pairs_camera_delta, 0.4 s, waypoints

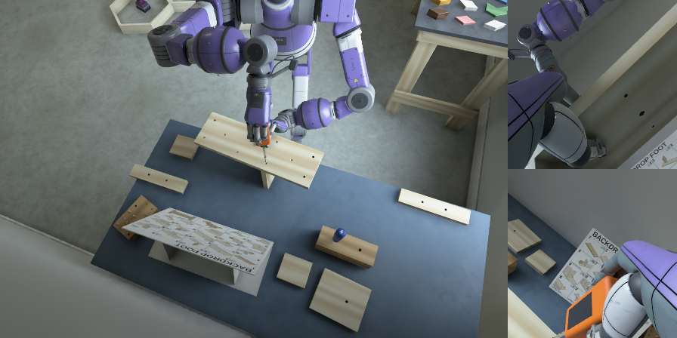R 32 -108 926, 11 44 89, -21 89 -41, 34, tips 0 20 122, 19 66 124, 5 71 125, -10 74 122. L 24 -86 1162, -37 85 -37, 24 47 85, 12, tips 16 -32 125, 21 -60 125, 5 -58 125, -12 -55 121. Base. Camera 1194, -8 -41 -91

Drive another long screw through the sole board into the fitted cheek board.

R: position x=-1 y=+2 z=+3 rotation rx=+0.0 ry=-0.1 rz=+0.1 grip=-16 thumb thumb_x=+19 thumb_y=+53 thumb_z=-24 index index_x=+1 index_y=-28 index_z=-13 middle middle_x=-1 middle_y=-18 middle_z=-7 ring ring_x=+1 ring_y=-6 ring_z=-1 | L: position x=+0 y=+0 z=-1 rotation rx=+0.0 ry=-0.1 rz=+0.1 grip=-12 thumb thumb_x=+6 thumb_y=-51 thumb_z=-32 index index_x=-1 index_y=+30 index_z=-17 middle middle_x=+0 middle_y=+14 middle_z=-8 ring ring_x=+1 ring_y=+7 ring_z=-3
